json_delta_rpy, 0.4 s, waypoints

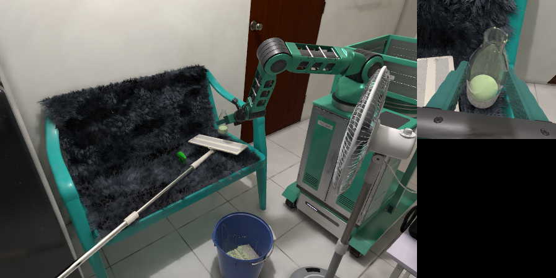R 581 -605 555, -4 -82 -57, -100 5 0, 59. Camera 1495 494 1331, -50 -68 -53, -81 59 0

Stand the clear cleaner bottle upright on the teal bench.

{"arm": {"position": {"x": -0.7, "y": -1.1, "z": -6.2}, "rotation": {"roll": 0.1, "pitch": 0.0, "yaw": 0.1}, "grip": 0.41}}
